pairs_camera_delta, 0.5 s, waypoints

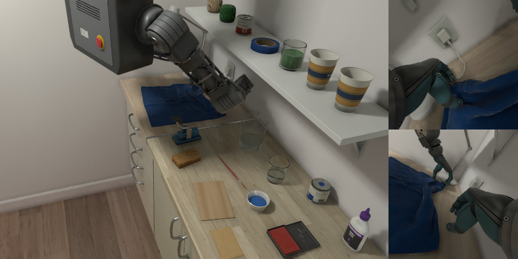R 160 -155 1790, -20 66 72, -9 -75 66, 30, tips 15 24 124, 21 69 125, 4 70 125, -12 70 122. L 24 -261 1981, 1 76 65, -88 32 -35, 57, tips 15 -11 125, 21 -83 125, 4 -83 125, -13 -83 122. Base. Camera 958, 6 -82 -57

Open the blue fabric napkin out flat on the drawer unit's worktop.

R: position x=+0 y=+0 z=+0 grip=+1 thumb thumb_x=+0 thumb_y=+0 thumb_z=+0 index index_x=+0 index_y=+0 index_z=+0 middle middle_x=+0 middle_y=+1 middle_z=+0 ring ring_x=+0 ring_y=+0 ring_z=+0 | L: position x=-16 y=-51 z=-2 rotation rx=+16.1 ry=-13.3 rz=-15.3 grip=+1 thumb thumb_x=+0 thumb_y=+0 thumb_z=+0 index index_x=+0 index_y=+0 index_z=+0 middle middle_x=+0 middle_y=+1 middle_z=+0 ring ring_x=+0 ring_y=+0 ring_z=+0 | base forward=+0 left=+0 turn_left=+0.0
